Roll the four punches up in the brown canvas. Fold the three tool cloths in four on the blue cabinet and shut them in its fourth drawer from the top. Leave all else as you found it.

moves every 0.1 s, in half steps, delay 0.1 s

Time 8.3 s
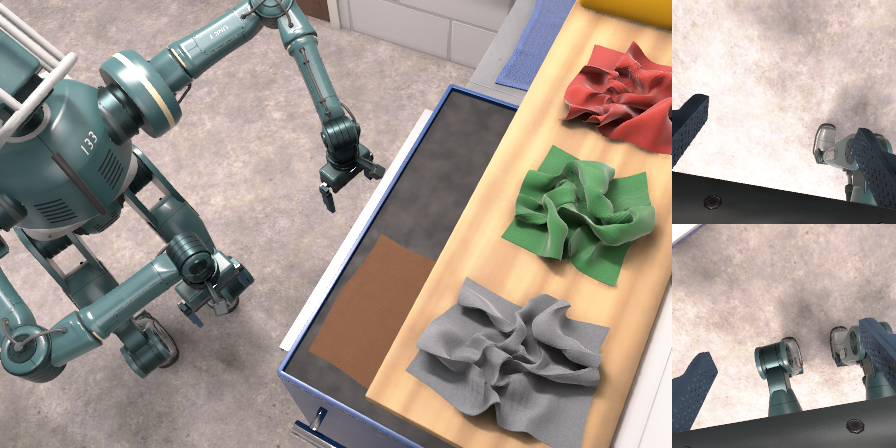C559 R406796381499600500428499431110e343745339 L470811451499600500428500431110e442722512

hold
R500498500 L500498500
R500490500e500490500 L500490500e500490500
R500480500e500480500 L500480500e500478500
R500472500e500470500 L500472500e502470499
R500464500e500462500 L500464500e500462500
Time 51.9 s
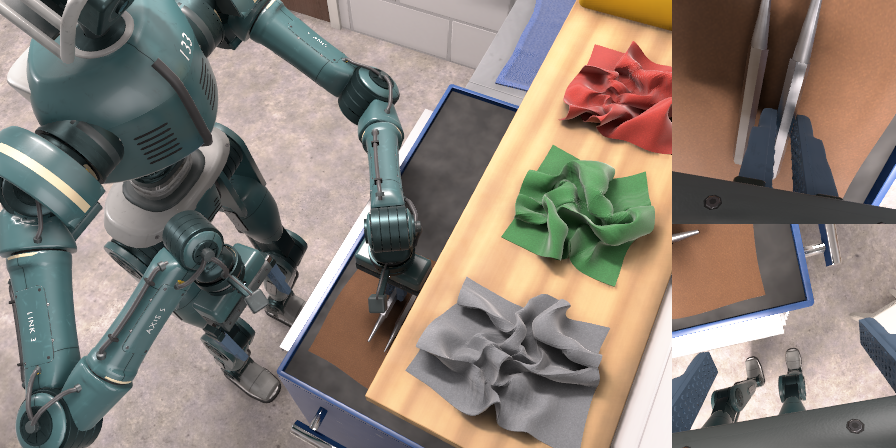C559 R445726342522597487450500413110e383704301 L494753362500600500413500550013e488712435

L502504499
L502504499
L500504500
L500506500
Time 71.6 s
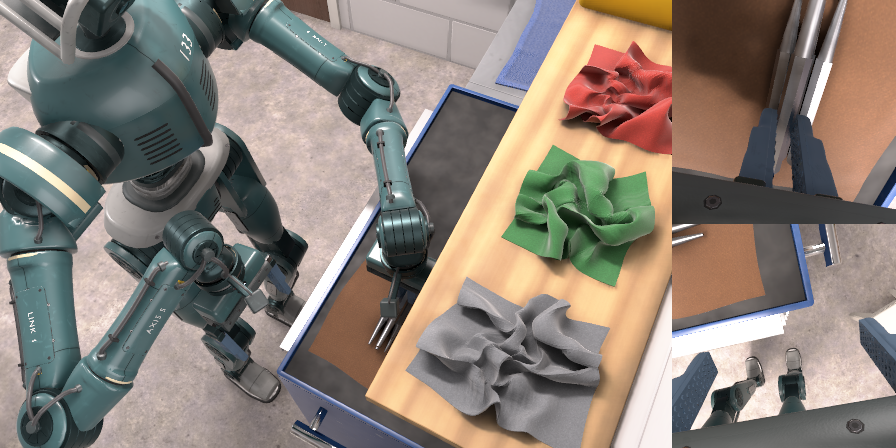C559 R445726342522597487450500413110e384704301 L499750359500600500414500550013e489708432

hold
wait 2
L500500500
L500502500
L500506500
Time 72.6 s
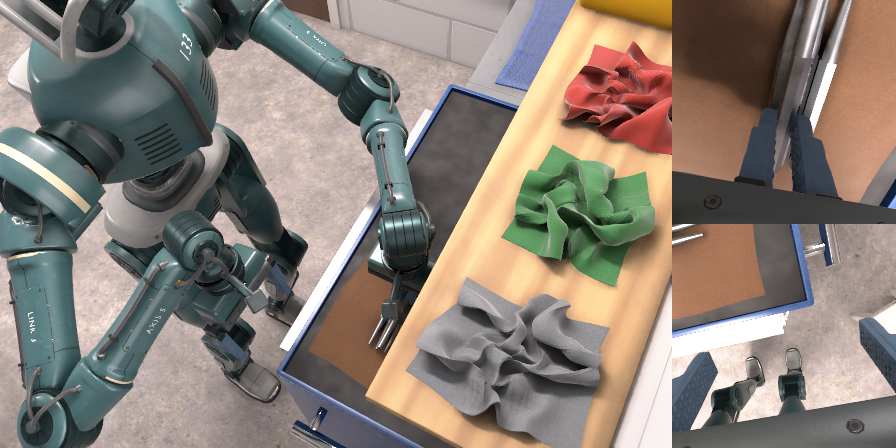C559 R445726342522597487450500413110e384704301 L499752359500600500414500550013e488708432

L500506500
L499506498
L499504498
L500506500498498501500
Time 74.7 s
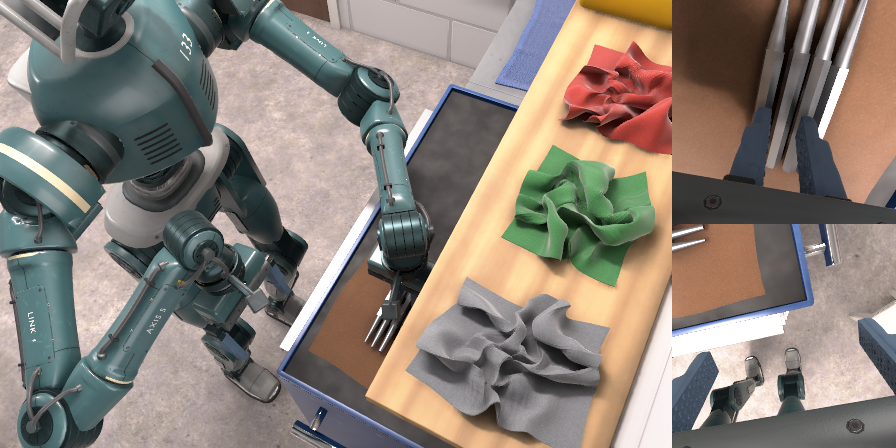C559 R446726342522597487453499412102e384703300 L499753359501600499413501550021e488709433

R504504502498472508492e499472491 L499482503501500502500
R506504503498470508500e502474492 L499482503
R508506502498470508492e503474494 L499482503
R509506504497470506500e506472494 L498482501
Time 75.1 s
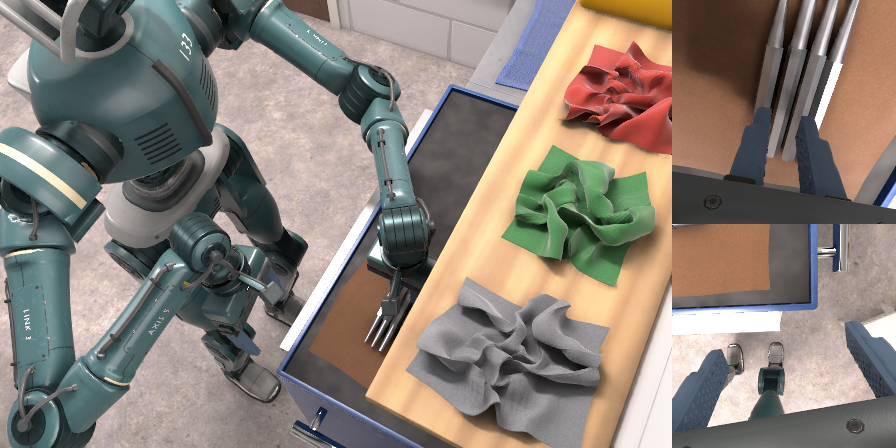C559 R447728342519598490473495404086e384697299 L499749359500600500413500550021e489707433

R507506505497468506492e507476496 L497484502
R509508504498470508500e511486498 L496488505
R509510504498470508493e513498502 L498492504
R509510504498470508500 L498496504
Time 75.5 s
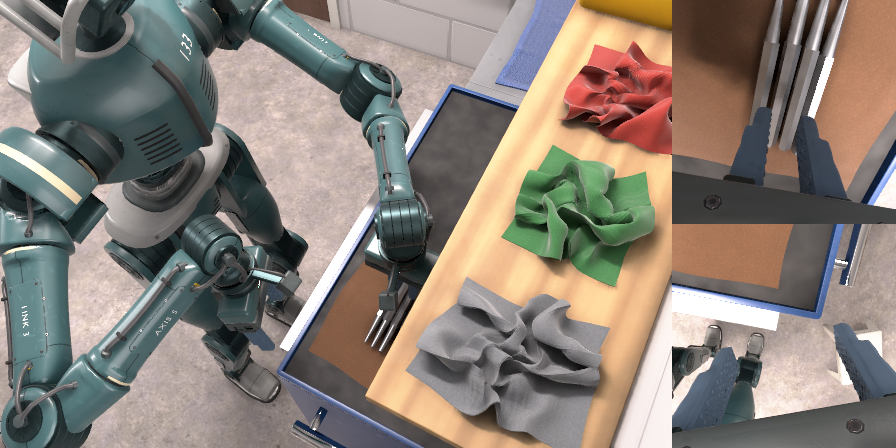C559 R449729343515598492496492400070e386694298 L498746360500600500413500550021e490706433

R511510503500470507494 L497498506
R512510505499470505500 L495500507
R513512506499468505494 L494500510
R515512505500468504500 L493500511
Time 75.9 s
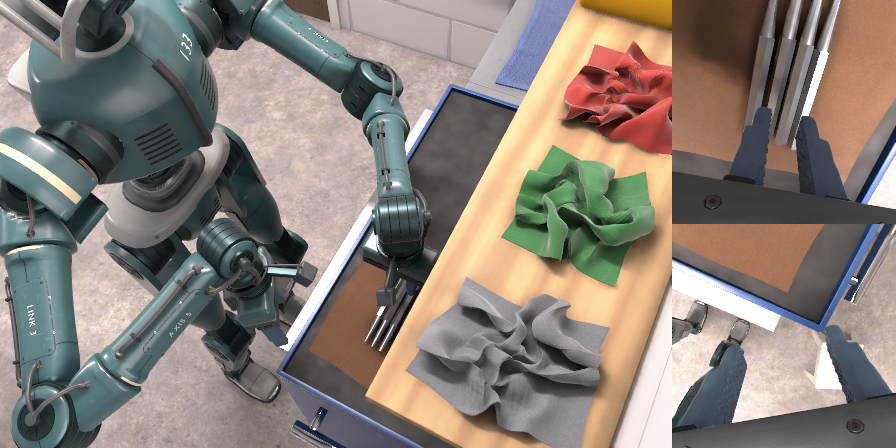C559 R451732344512599494521491403058e389694299 L497745361500600500413500550021e490707435

R516514507501470506495 L492500514e510498513
R516516507501470506500 L488500516e513494518
R517518506500470504494 L488500519e512498521
R518518508500470504500 L485502522e514496520
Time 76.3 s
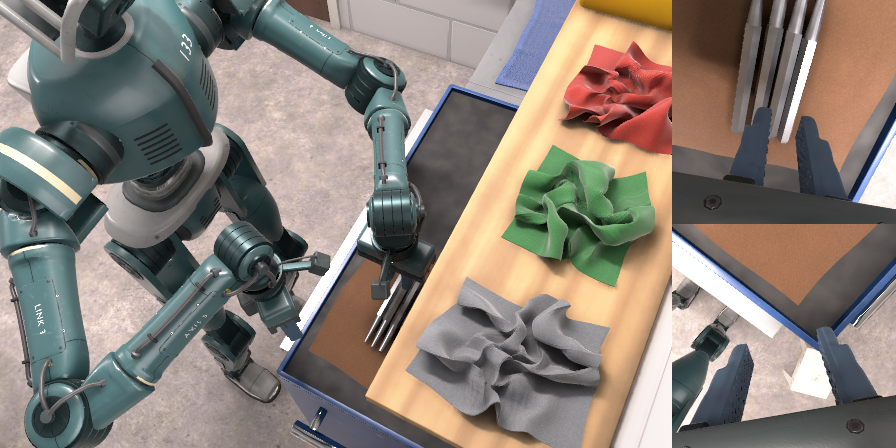C559 R455735346509600497544493410047e393696300 L495745365500600500413500550021e492707438

R518518508500468504494 L484502523501500502503e517490525
R518520508500468504500 L485502525e518486527
R519522510501470506494 L483502526500500500500e518486527
R521522509500470507500 L481502527e517488529
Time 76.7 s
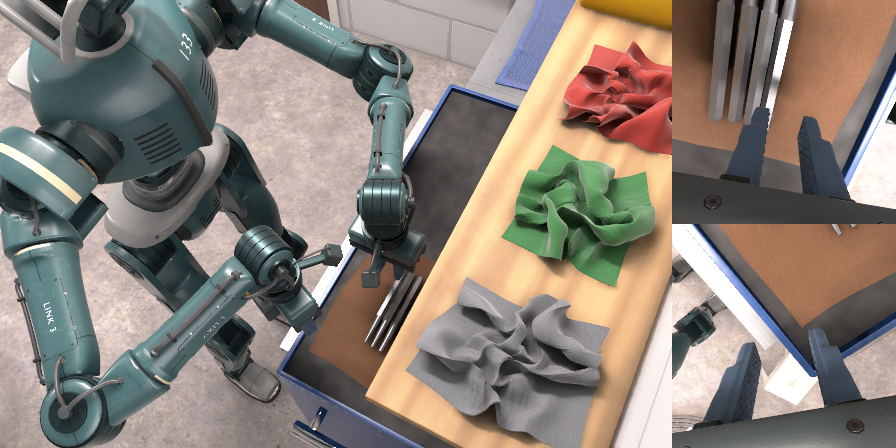C559 R459739347506600499564495424035e397697302 L491746370500600500413500550024e496705444

R521524509499470505495 L480504530e516486528
R522524510500470504500 L480504533e512494528
R522524510500470504497 L479504531
R520518507500476504500 L482504524
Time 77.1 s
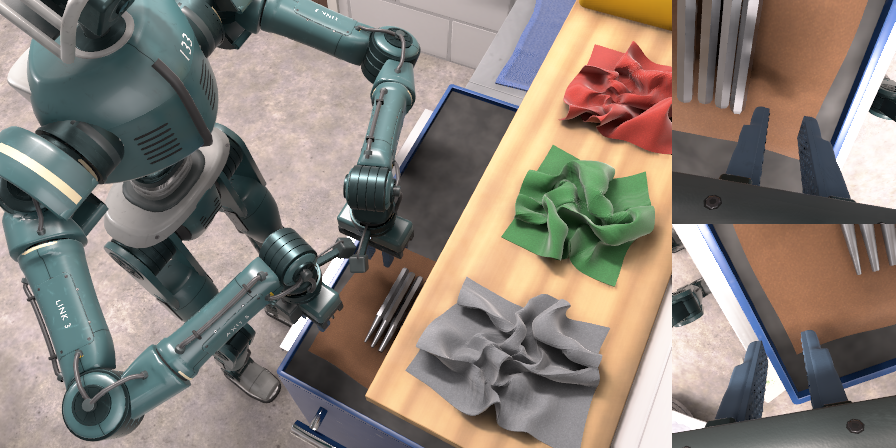C559 R464745350502600500581499441025e403699305 L487746377500600500413500550024e499704451

R514514504501482502500 L488504519
R505508501 L493502511
R501502502500498500500
hold
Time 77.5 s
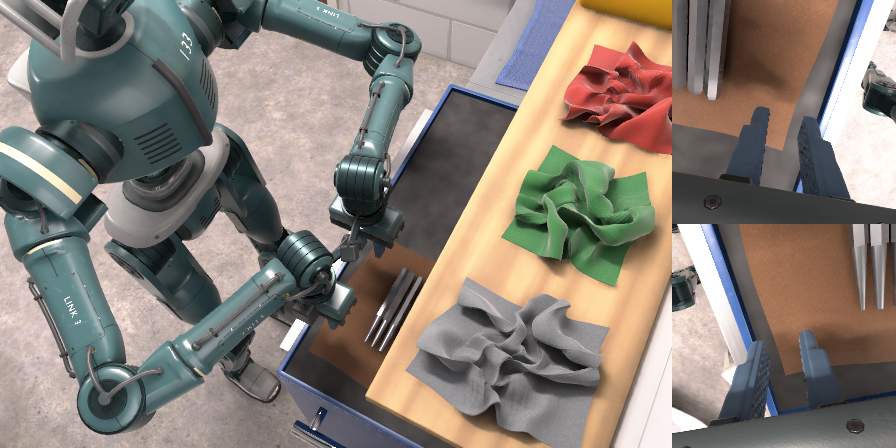C559 R466747351500600500587500450025e405699306 L484747380500600500413500550024e499705453

hold
R510528506500500500497 L503528489500500500497
R519550510 L503550482500500500497
R513538506 L504538486
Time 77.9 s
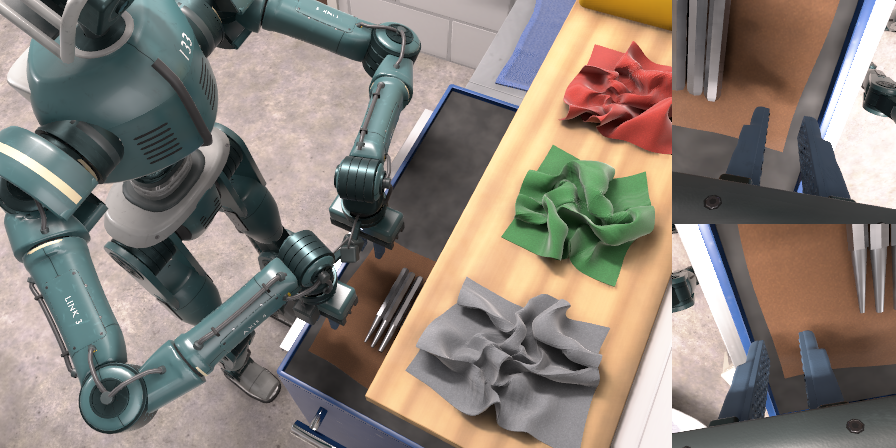C559 R468751351500600500587500450022e407702308 L485751379500600500413500550021e498707452

R504512502
hold
hold
hold
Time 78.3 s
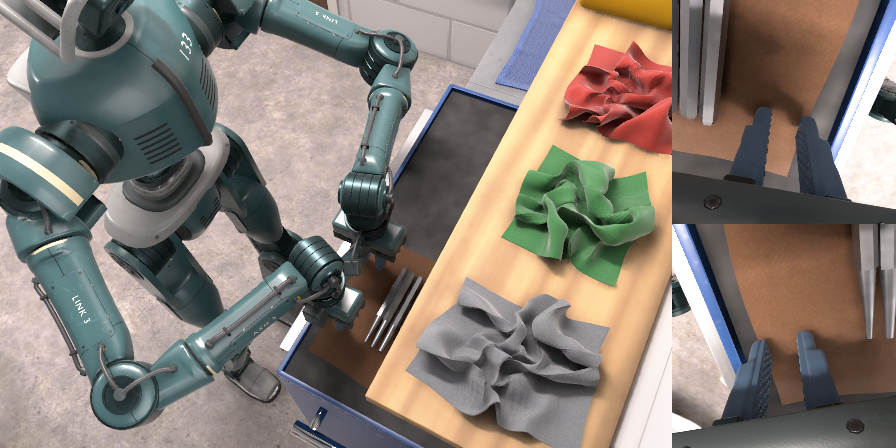C559 R469754352500600500587500450022e407703308 L485754378500600500413500550021e498707451

hold
hold
hold
L500502500
R500502500 L500504500
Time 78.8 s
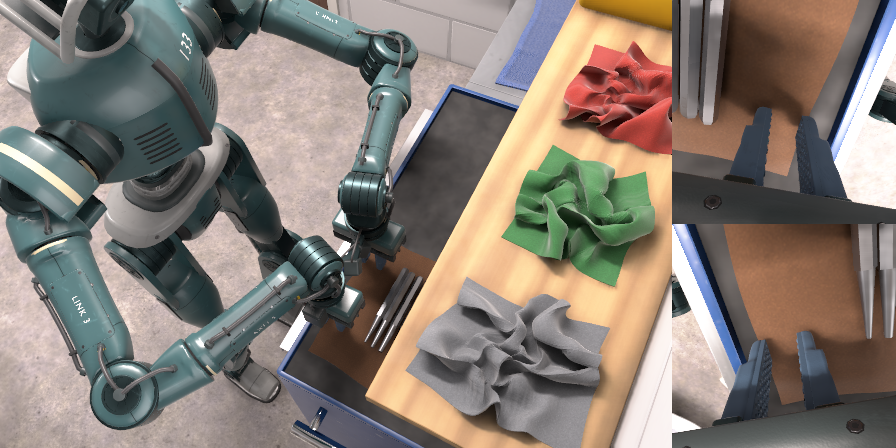C559 R469754352500600500587500450022e407703308 L485754378500600500413500550021e498707451

R500504500 L498506501
R500506500 L498506501
R500506500 L501506502
R500506500 L501506502
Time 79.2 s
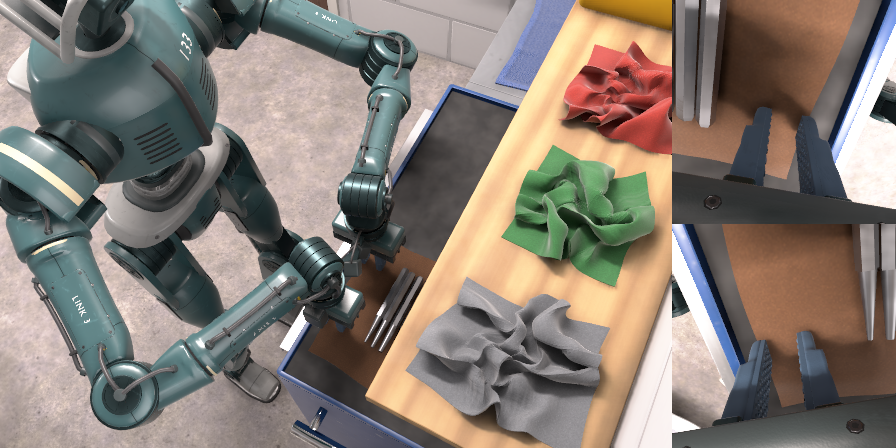C559 R469755352500600500587500450022e407703308 L485755378500600500413500550021e497708452

R500506500 L500506500502502499500
R500506500
L500502500
R500500500 L500500500
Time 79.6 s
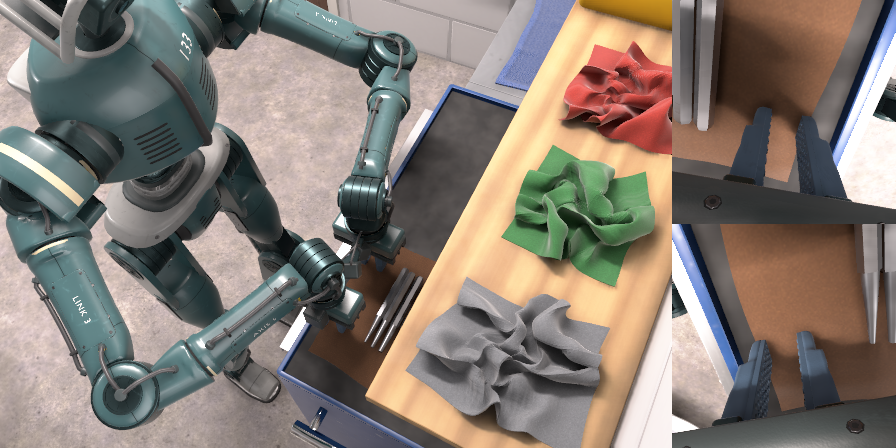C559 R469756352500600500587500450022e407703308 L485756378500600501414500551021e497708451

hold
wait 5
R500502500 L500502500
R500504500 L500506500
R499506498 L500508500
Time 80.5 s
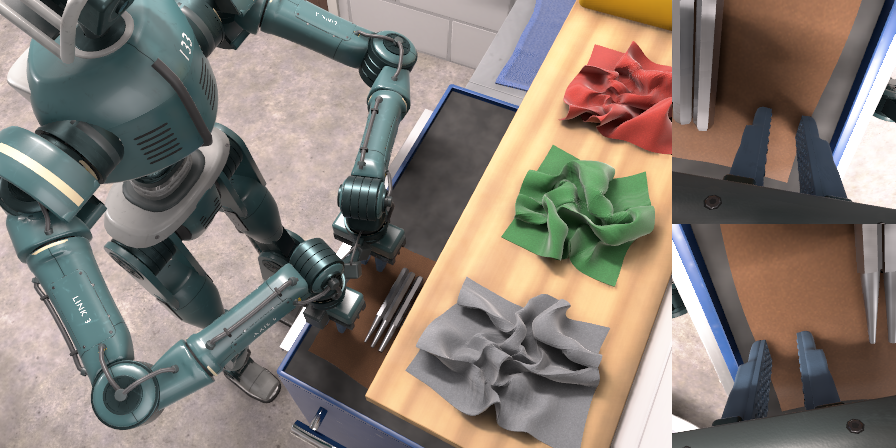C559 R469756352500600500587500450022e407703308 L485757378500600501414500551021e497708451

L500506500
R500508500498500501500 L500508500
R500508500498500501496 L500508500500500500497
R501508497
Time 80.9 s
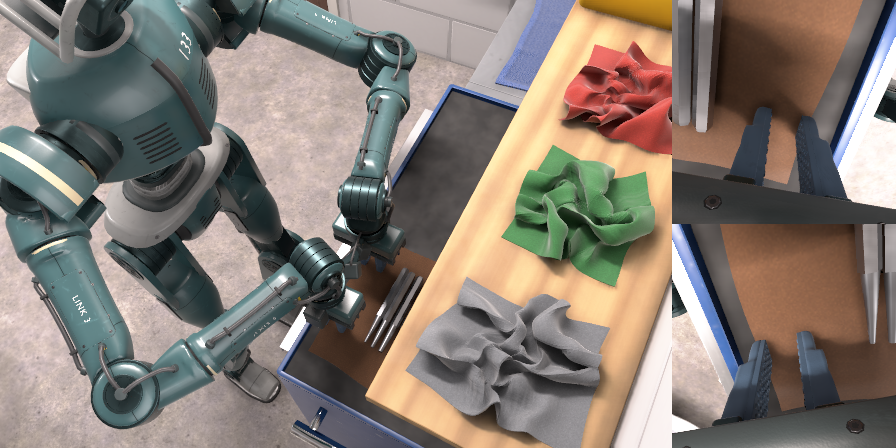C559 R469756352500600500587500450019e407703309 L485757378500600500414500551018e497708451

R502506496500500500494 L502508499500498500495
L503506498
R503506498500500500497 L506506499500500500496
R504506495
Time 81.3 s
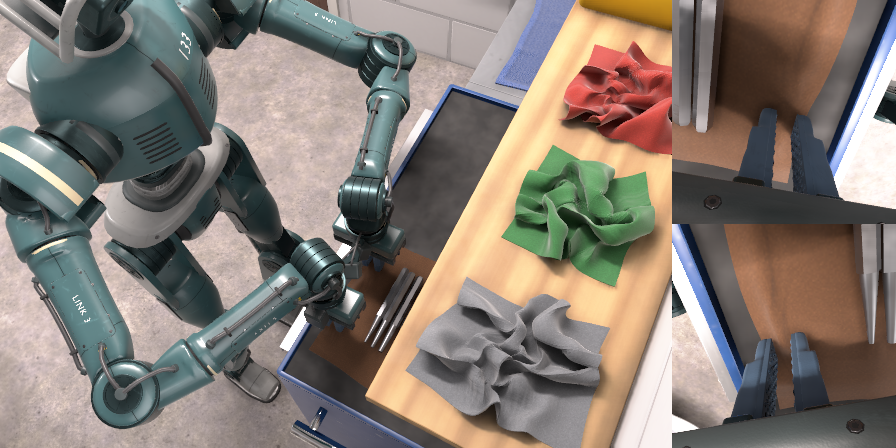C559 R469756352500600500587500450010e407703309 L485757378500600500414500550010e497709451

R502506496500500500497 L506508499500500500497
R502506496
R503506498 L503506498
R503508498 L505506497
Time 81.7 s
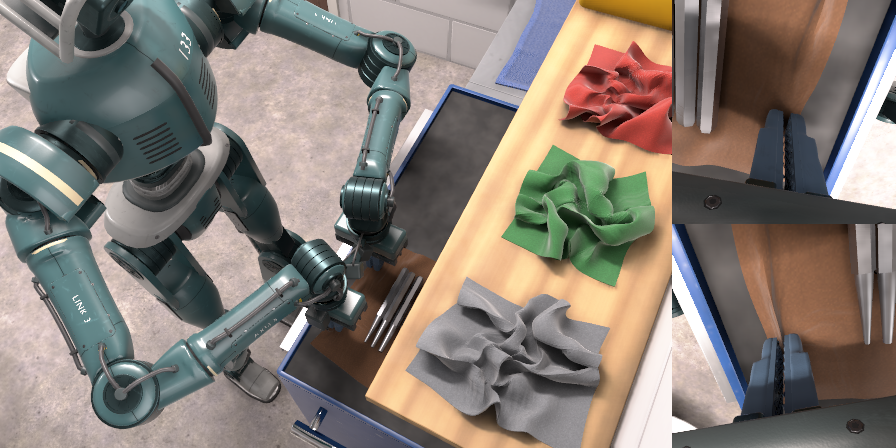C559 R470756351501600500587500450004e407703309 L485757377500600500414500550004e497708451

R502508496498500501495 L506508499502500499495
R502506496
R502506496 L504508500
R503506498
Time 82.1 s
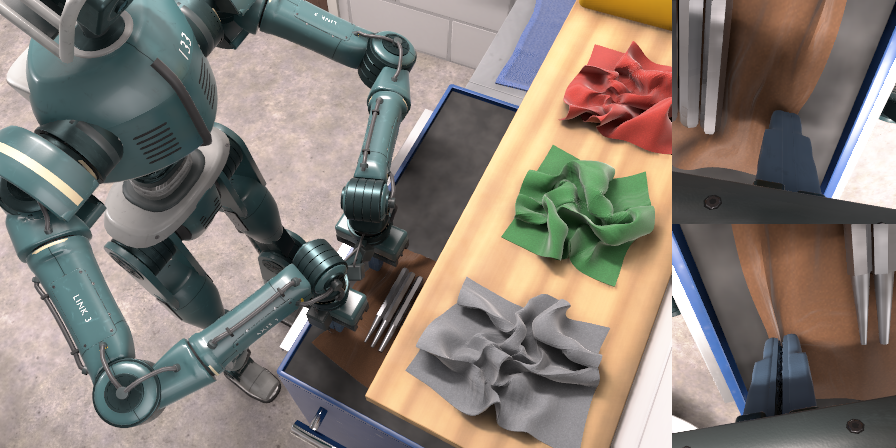C559 R470756351500600499587499450002e407703309 L486757377500600500414500551000e497708451

hold
L503506501
R501508497
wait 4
L503504501
L503500501500498500500
L503494501
L502490499498500501522
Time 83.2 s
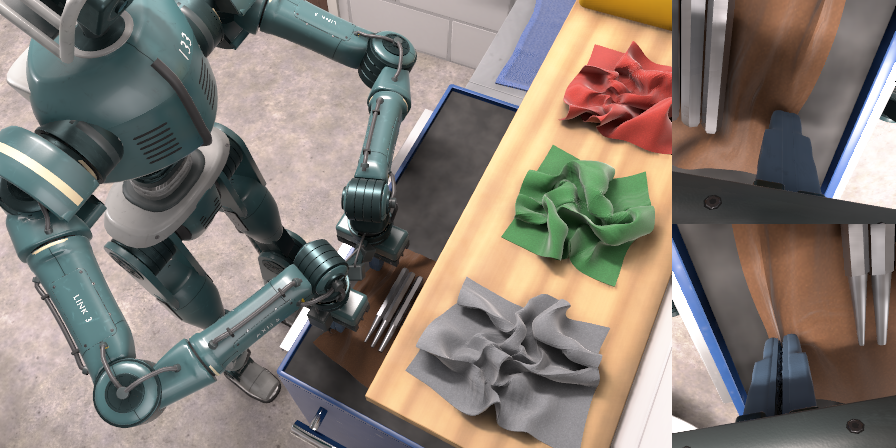C559 R471756351500600500587499450002e408703309 L486757377500600500413500550000e497708451

L503488498
L505490497500500500534
L507494496
L507496496
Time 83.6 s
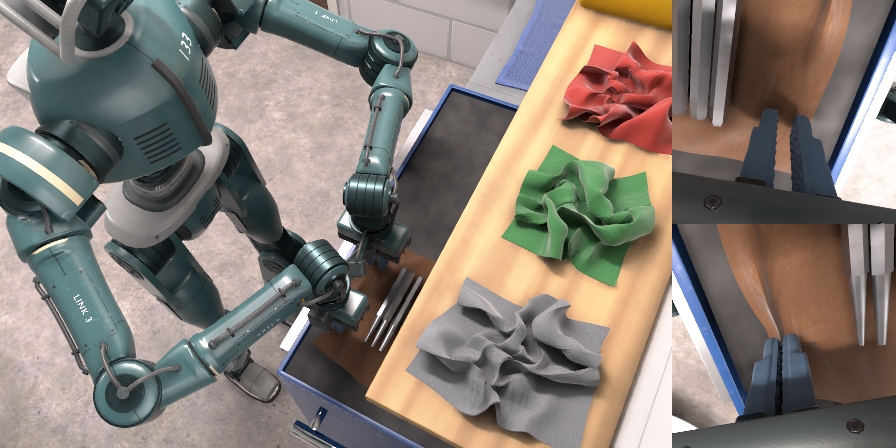C559 R471756351500600500587499450002e408703309 L487754377500600500413500550021e498707451

hold
hold
hold
L499506498
L499510498
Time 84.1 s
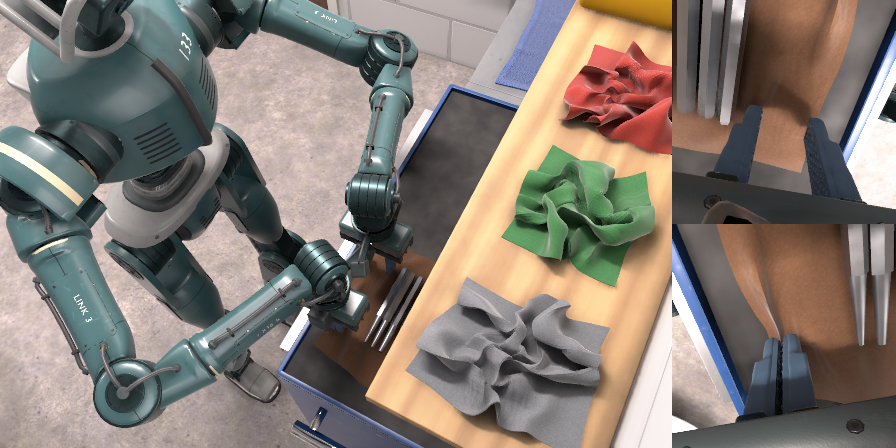C559 R471756351500600500587499450002e408703309 L488754377500600500413500550034e498707451

L499512498
L497512499
hold
hold
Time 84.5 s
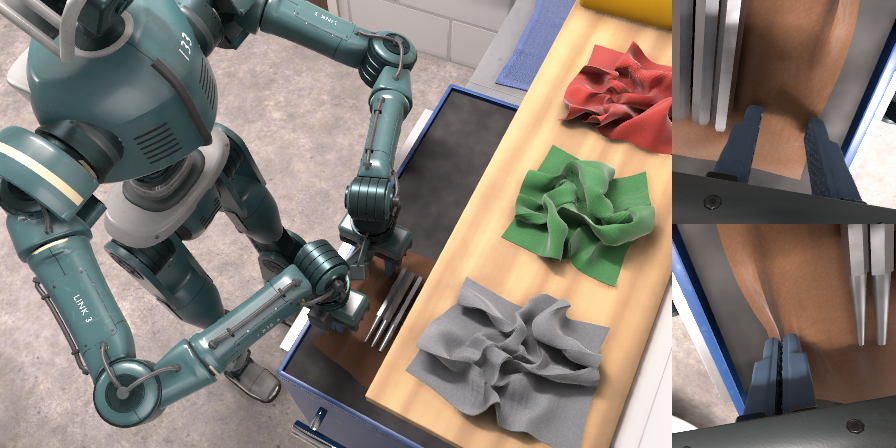C559 R471756351500600500587499450002e408703309 L487756377500600500413500550034e497708451

hold
L502502499
L502506499
L502510499
L500510500
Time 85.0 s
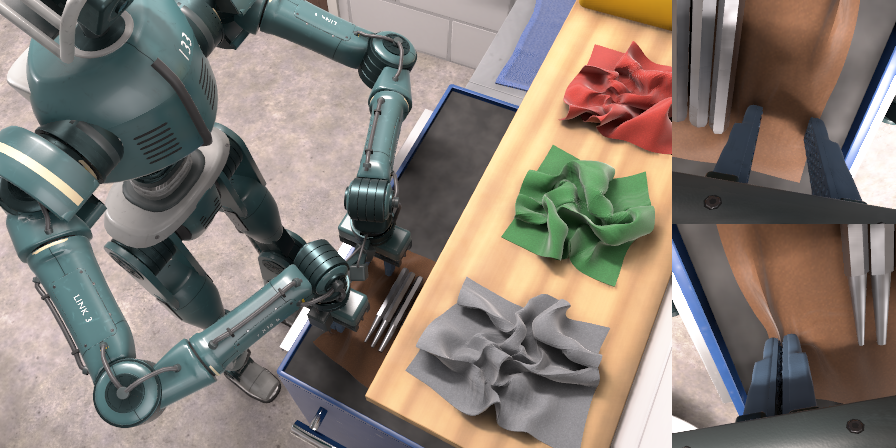C559 R471756351500600500587499450002e408703309 L487757376500600500413500550034e497708451

L500510500
hold
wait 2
L502510499502498499494
hold
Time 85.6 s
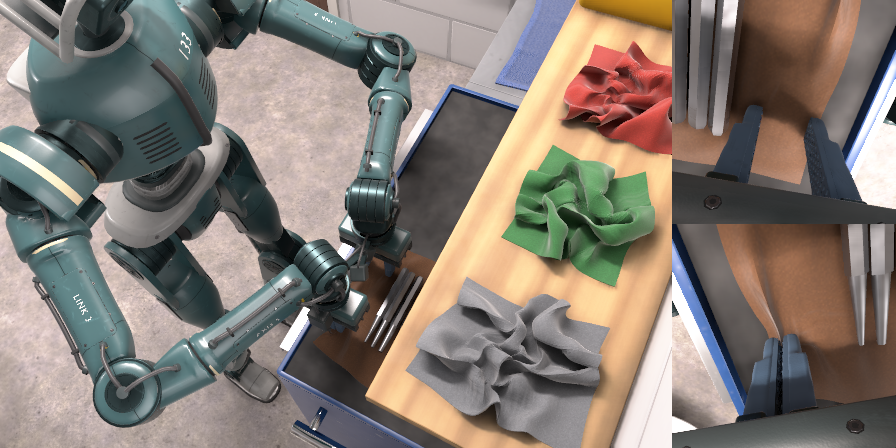C559 R471756351501600499587499450002e408703309 L487757376500600500413500550034e497708450

L502510499499500498500
hold
L503510501500500500497
hold
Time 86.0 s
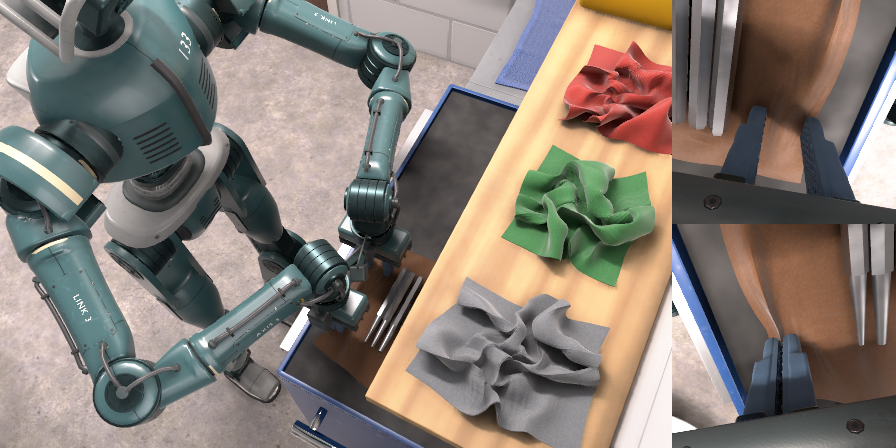C559 R471756351501600499587499450002e408703309 L487757376500600500413500550026e497708451

hold
hold
L504508500502500499496
hold
L502510499
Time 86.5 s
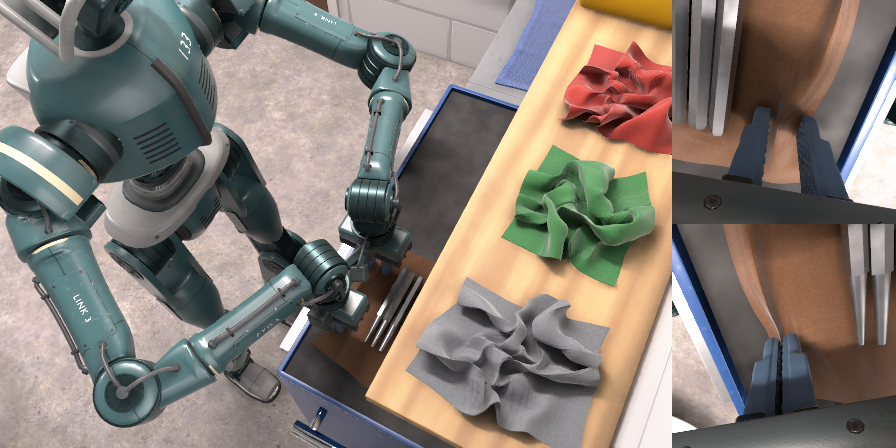C559 R471756351501600500587499450002e408703309 L487757376500600500413500550022e497708450

hold
L503510501499500498496
hold
L504510500
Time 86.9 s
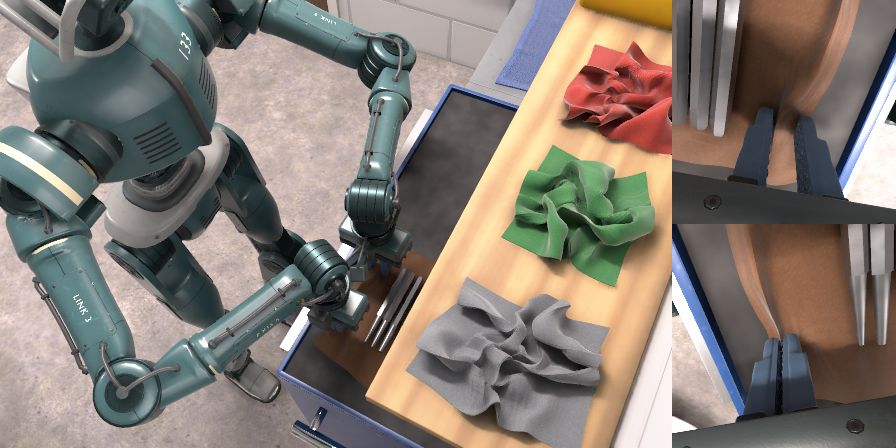C559 R471756351501600499587499450002e408703309 L487757376500600499414500550018e497708451

hold
L503508501502498499495
L503508501
L503510498
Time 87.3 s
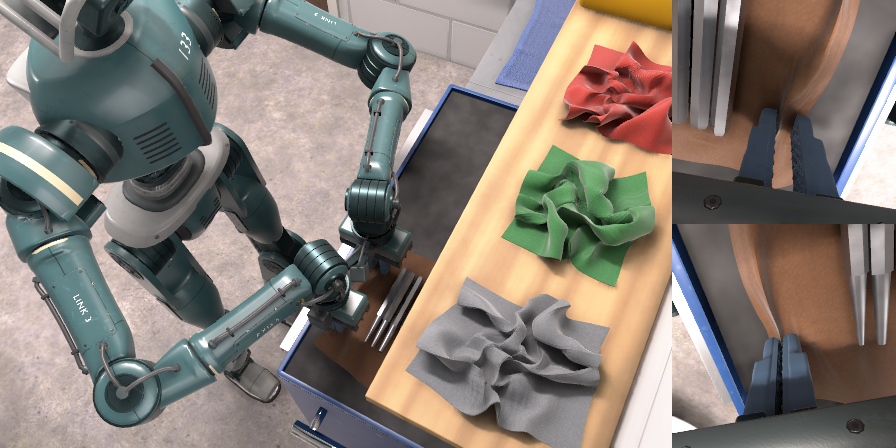C559 R471756351501600500587499450002e408703309 L487757376500600500413500550013e497708450

L503510498500500500500
L503510501500500500497
L503508501
hold
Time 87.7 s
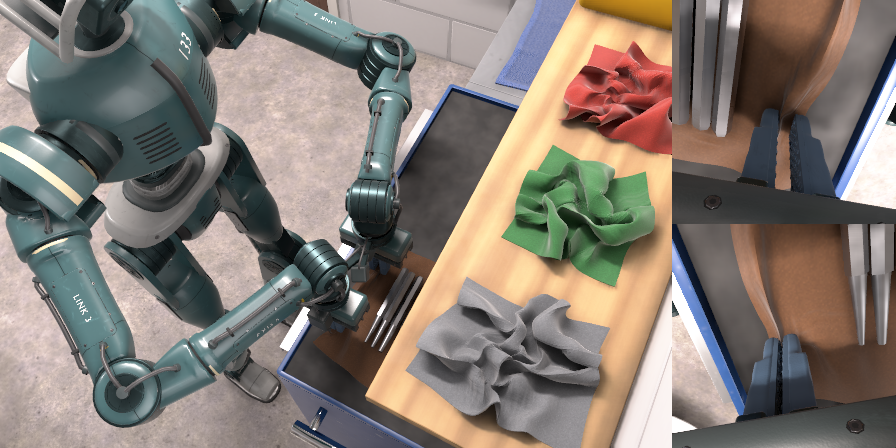C559 R471756351501600500587499450002e408703309 L488757376500600500413500550011e497708450

L503510501
L503510501502500499497
L504510500
hold
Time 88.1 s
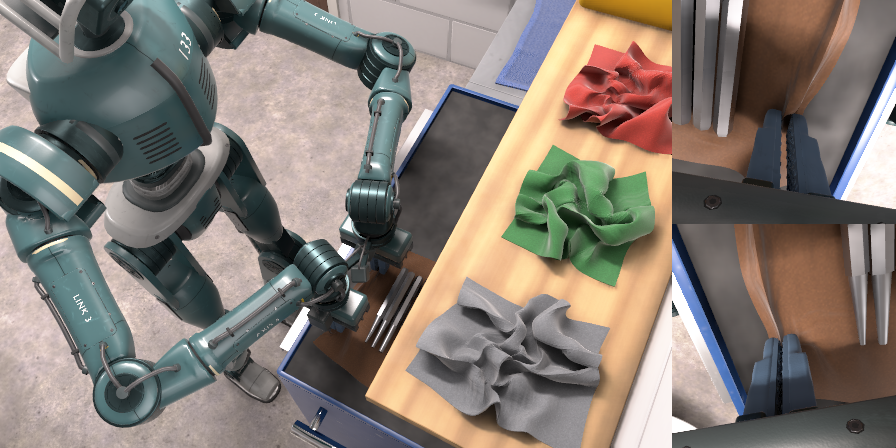C559 R471756351501600499587499450002e408703309 L488757376500600500413500550006e497708450

hold
L503510501500500500497
hold
L503510501500500500505
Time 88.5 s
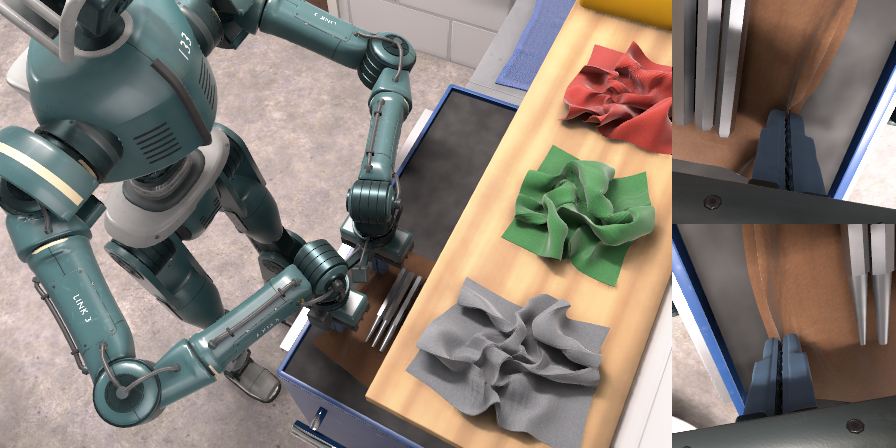C559 R471756351501600499587499450002e408703309 L488757376500600500413500550002e497708450

hold
L503510501502498499495
hold
hold
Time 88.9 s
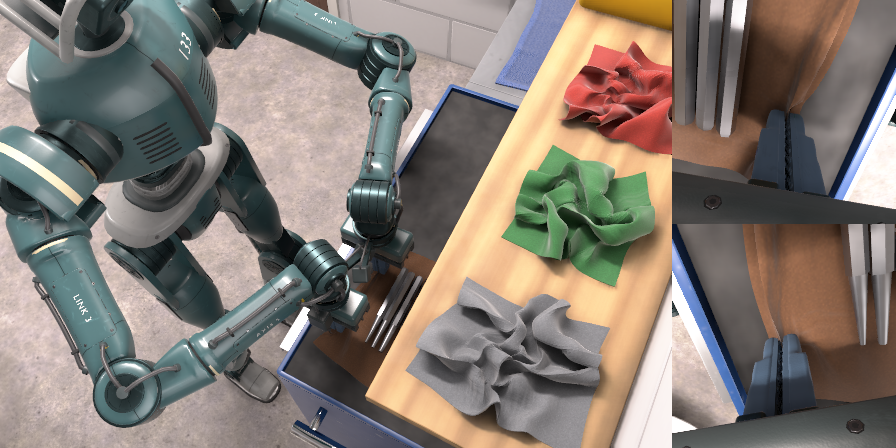C559 R471756351501600499587499450002e408703309 L488757376500600500413500549002e497708450

hold
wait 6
R502502499 L503504501
R503498498501500502500 L504500500
R507490496 L503494498
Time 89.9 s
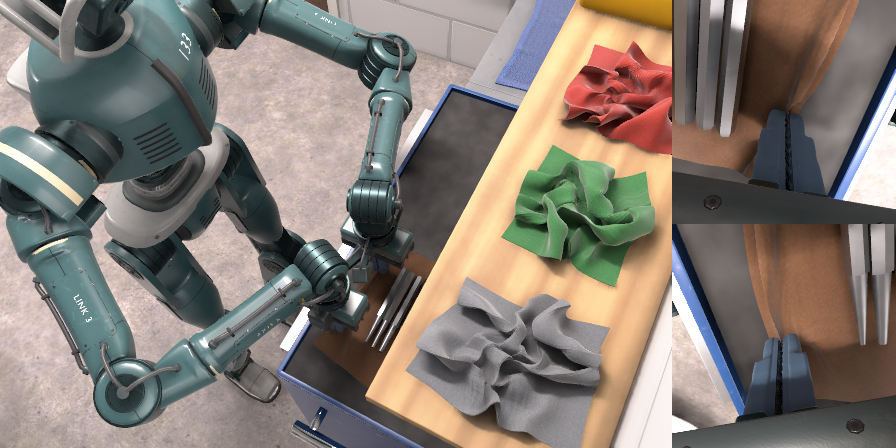C559 R471756351500600500587500450002e408703309 L488757376500600500413500549002e497708450

R509484495 L503486498500502500500
R509482495500502500500 L505484497
R511486496 L505486497
R512488493499500498500 L507488496499500498500
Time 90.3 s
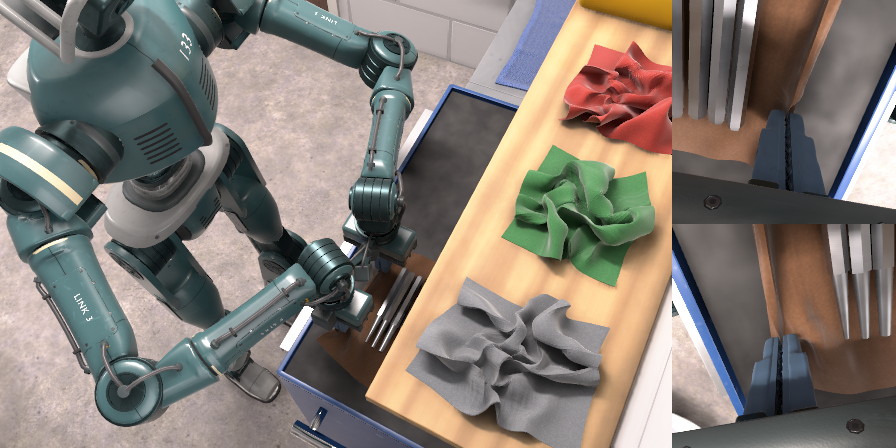C559 R473752350500600500586500450002e409702309 L489754375500600500413500550002e497706450

R514490492498500497500 L509488495
R514490492498500497500 L510488494498500497500
R516490491498500497500 L512490493
R516492488498500497500 L514492492498500497500
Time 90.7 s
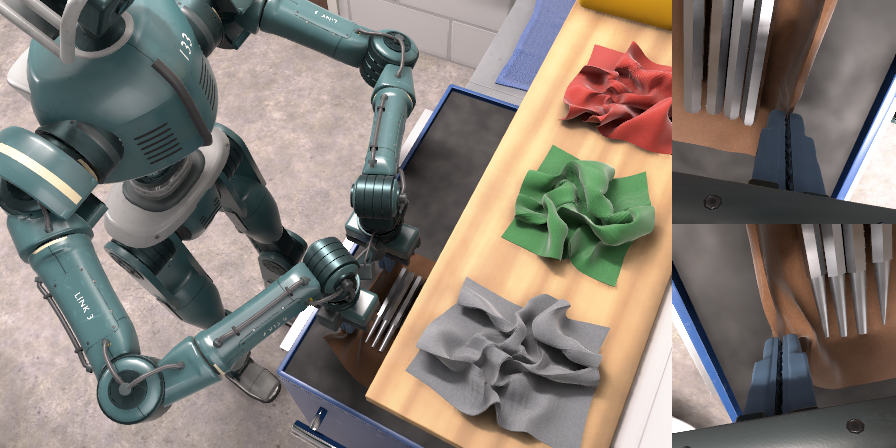C559 R476750348502600499586497450002e410700309 L492751374502600499414503550002e498705449

R517492490498500497500 L516492491498500497500
R519494489498500497500 L517494490498500497500
R519496489498500497500 L517494490498500497500
R517496490 L516496491
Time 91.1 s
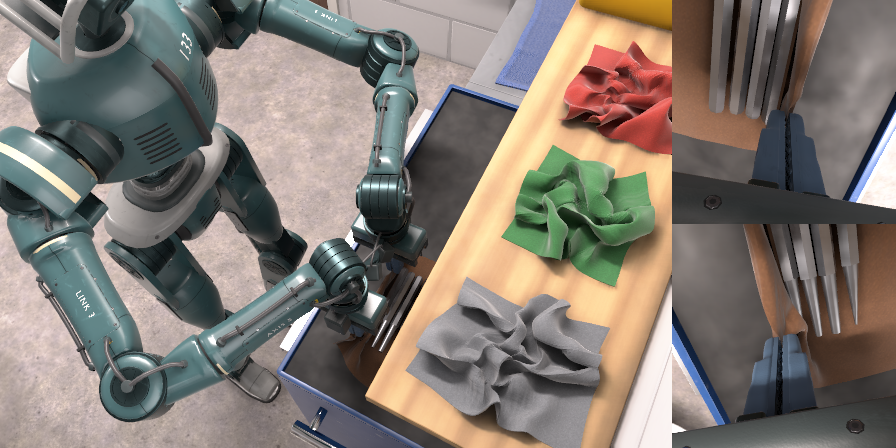C559 R480748345505600497586495450002e412699310 L495750372505600497414506550002e498703448

R512498493499500498500 L510498494499500498500
R507500496 L505500497
L502500499
hold
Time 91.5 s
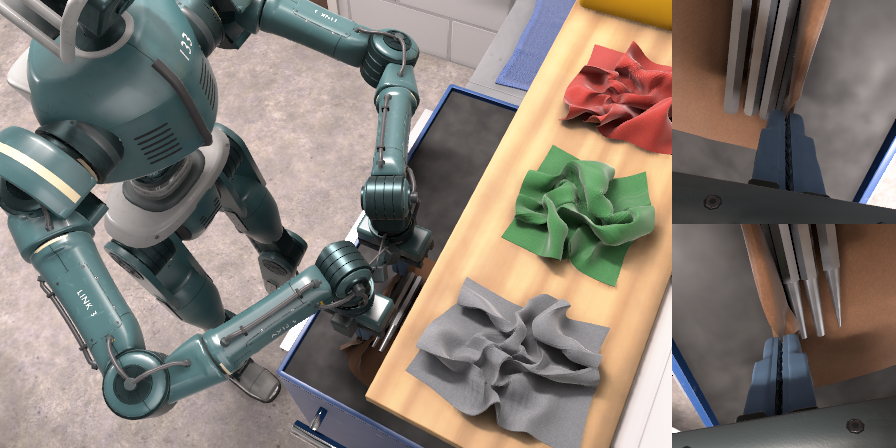C559 R482748345505600497586494450002e413699310 L497749371506600497414507550002e498703447

hold
hold
R503500498499500498500 L503500498499500498500
R509500495 L509500495
R516500491498500497500 L516500491498500497500
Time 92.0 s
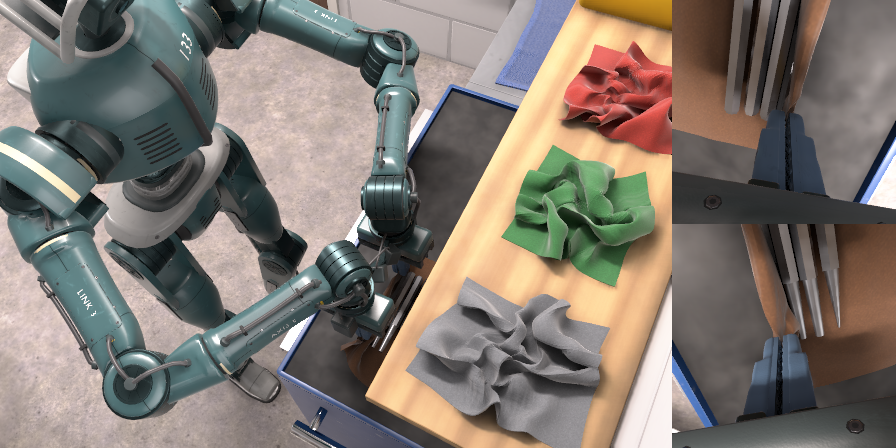C559 R483748344506600496586493450002e413699310 L497749371506600496414507550002e498703447

R519502489497500495500 L519498489497500495500
R519502489497500495500 L519498489497500495500
R519500489497498495500 L519498489497500495500
R519500489497498495500 L521500488497500495500
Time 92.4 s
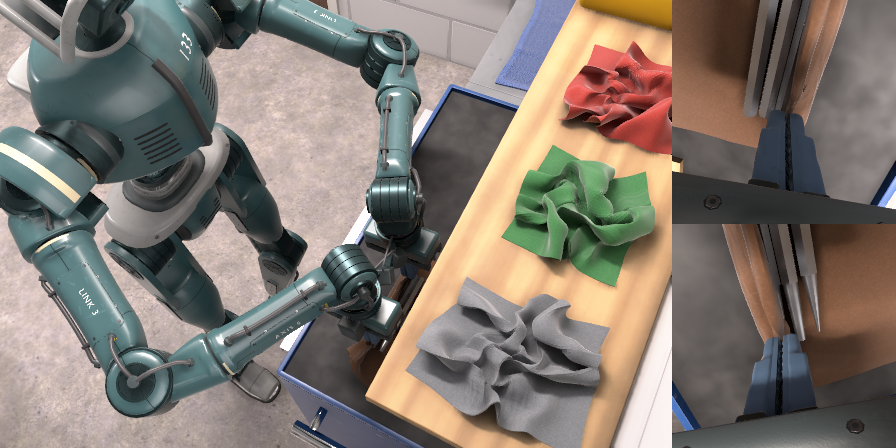C559 R487748342509599495586489450002e414699311 L501749368510599495414511550002e498702446

R519502489497500495500 L521500488497500495500
R519502489497500495500 L519500489497498495500
R521502488497500495500 L522500490497498495500
R521502488497500495500 L521500488497500495500
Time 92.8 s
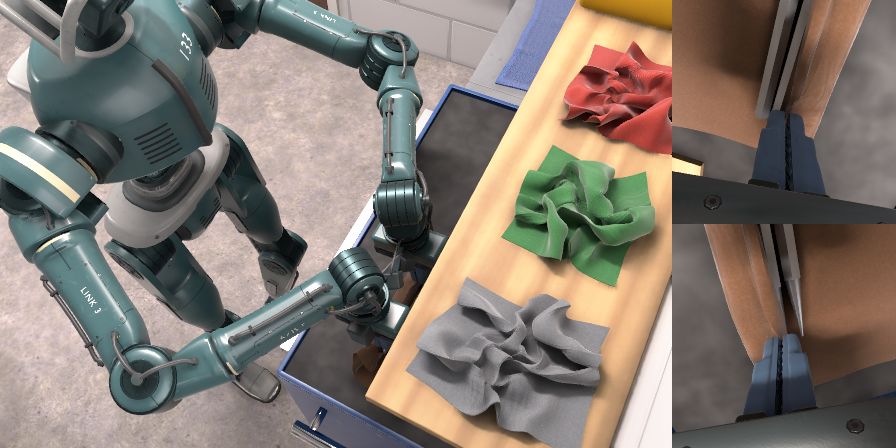C559 R492748339514599492586484451002e415698312 L506749365514599492414516549002e498701444

R518502487497500495500 L519500489497500495500
R519502489497500495500 L519500489497500495500
R519504489497500495500 L521502488497500495500
R519504489495500496500 L522504490497500495500
